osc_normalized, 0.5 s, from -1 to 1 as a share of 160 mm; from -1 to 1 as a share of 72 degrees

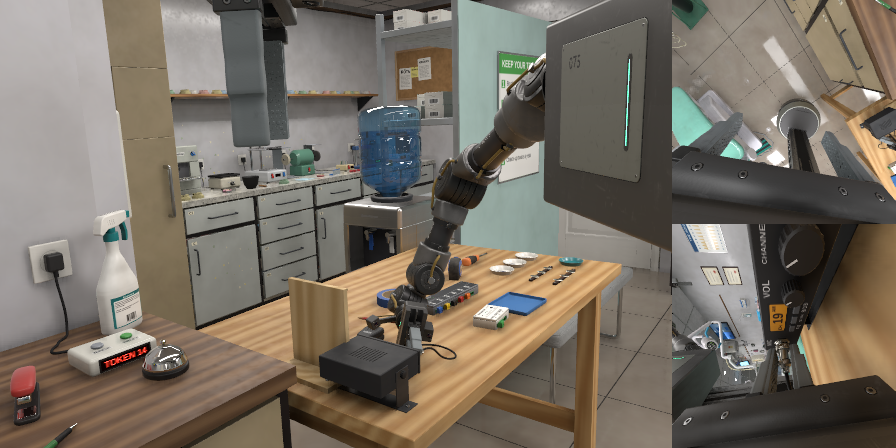R 319 -351 65, 5 99 -16, 20 -16 -97, 18. L 497 301 534, 0 0 -100, 0 -100 0, 110. Base. Camera 444 682 535, 2 -98 -19, -100 -1 -5

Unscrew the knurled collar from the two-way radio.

[-0.005, 0.003, 0.007, -0.355, -0.425, -0.003, 0.99, 0.000, 0.000, 0.000, 0.000, 0.000, 0.000, -1.00, 0.000, 0.000, 0.000]
